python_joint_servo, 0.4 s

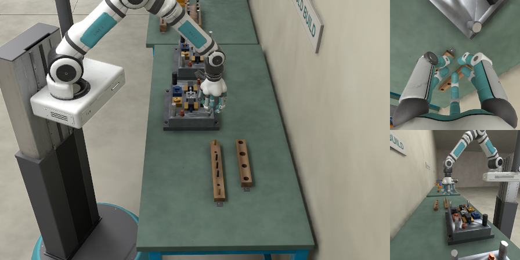R joints -38 40 100 0 39 28, 494 343 1021, 1 1 -100, 98 18 1, 28, tips 0 -22 146, 21 -6 146, 13 18 147, -13 18 146, -21 -6 146. Torso joints 846. Base. Camera 1019 -1078 2164, -30 71 -64, 92 40 1
arm.servo_j([-0.668, 0.698, 1.744, 0.002, 0.682, 0.485])
arm.gripper.move(0.028)
arm.move_thumb(0.000, -0.022, 0.146)
arm.move_index(0.021, -0.006, 0.146)
arm.move_middle(0.013, 0.018, 0.147)
arm.move_ring(-0.013, 0.018, 0.146)
arm.move_little(-0.021, -0.006, 0.146)
torso.move(0.846)
base.move(0.000, 0.000, 0.000)

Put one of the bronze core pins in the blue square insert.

arm.servo_j([-0.564, 0.813, 1.715, -0.001, 0.605, 0.385])
arm.move_ring(-0.013, 0.018, 0.147)
arm.move_little(-0.021, -0.007, 0.146)
